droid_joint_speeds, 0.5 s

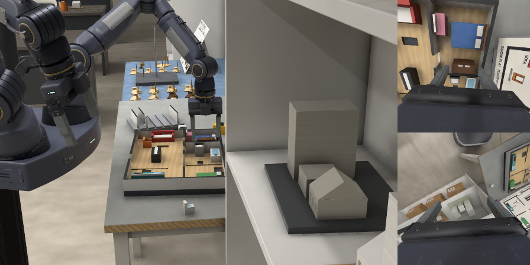R joints -5 -2 -30 104 -4 65 -25, 369 -370 339, 19 20 -96, 0 98 21, 110. L joints 34 44 23 99 -53 46 -53, 465 325 87, 0 0 -100, 97 26 0, 70. Torso joints 590. Base. Camera 888 -1392 709, -24 91 -33, 97 25 -2

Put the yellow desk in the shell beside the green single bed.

[0.00, 0.00, 0.00, 0.00, 0.00, 0.00, 0.00, 0.00, 0.36, -0.06, 0.12, -0.26, 0.14, 0.17, -0.81, 0.29, 0.000, 0.000, 0.000, 0.000]
